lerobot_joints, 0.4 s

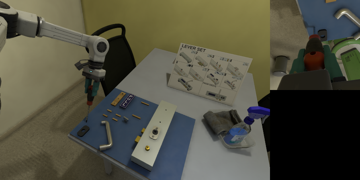R joints -25 95 116 90 -108 -85 -29, 719 -110 924, -35 21 -91, -51 -86 0, 32. Torso joints 441. Base. Camera 165 -265 1415, 76 -8 -65, -5 -100 6
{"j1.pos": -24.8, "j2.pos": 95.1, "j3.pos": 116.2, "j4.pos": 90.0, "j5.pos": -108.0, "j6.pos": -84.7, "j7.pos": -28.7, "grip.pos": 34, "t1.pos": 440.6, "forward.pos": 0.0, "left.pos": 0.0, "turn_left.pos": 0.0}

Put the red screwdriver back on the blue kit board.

{"j1.pos": -22.2, "j2.pos": 90.4, "j3.pos": 116.5, "j4.pos": 83.9, "j5.pos": -99.8, "j6.pos": -74.9, "j7.pos": -27.9, "grip.pos": 32, "t1.pos": 444.6, "forward.pos": 0.0, "left.pos": 0.0, "turn_left.pos": 0.0}
